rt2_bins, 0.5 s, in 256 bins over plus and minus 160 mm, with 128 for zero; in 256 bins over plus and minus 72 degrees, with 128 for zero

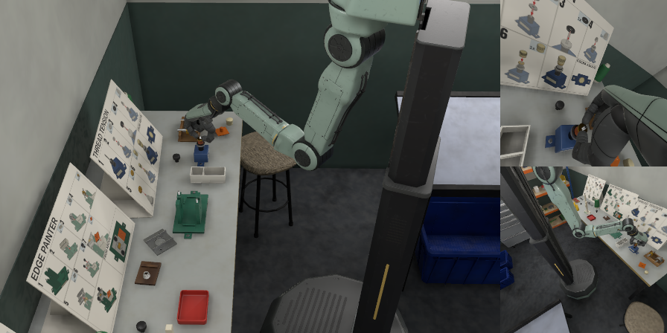R 602 -169 85, 0 0 -100, 97 -26 -1, 7, tips 22 35 129, 24 70 131, 8 52 89, -13 49 79. Base. Camera -103 1222 1313, 26 -70 -66, -94 -34 -1

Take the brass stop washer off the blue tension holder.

0 128 128 127 128 128 128 255 128 131 128 129 125 128 128 128 122 128 128 123 128 128 128
